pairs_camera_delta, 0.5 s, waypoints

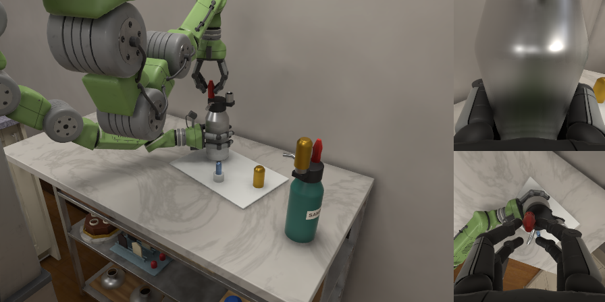R -51 -200 1119, -3 87 49, 100 6 -5, 21, tips 19 -19 147, 18 18 147, -18 18 147, -18 -19 146. L 8 -57 1219, 98 -7 17, 18 48 -86, 30, tips 18 27 144, 18 -19 143, -18 -20 143, -18 19 143. Base. Camera 1556, 2 -87 -49

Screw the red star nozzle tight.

R: position x=-3 y=+0 z=+0 rotation rx=+0.2 ry=+5.4 rz=+2.8 grip=-16 thumb thumb_x=+0 thumb_y=+7 thumb_z=-2 index index_x=+0 index_y=-8 index_z=-3 middle middle_x=+0 middle_y=-10 middle_z=-2 ring ring_x=+0 ring_y=+9 ring_z=-2 | L: position x=+0 y=+0 z=-1 rotation rx=-0.1 ry=+0.0 rz=+0.2 grip=-14 thumb thumb_x=+1 thumb_y=-29 thumb_z=-13 index index_x=-2 index_y=+28 index_z=-10 middle middle_x=-2 middle_y=+30 middle_z=-11 ring ring_x=-2 ring_y=-27 ring_z=-10 | base forward=+1 left=+0 turn_left=+0.0
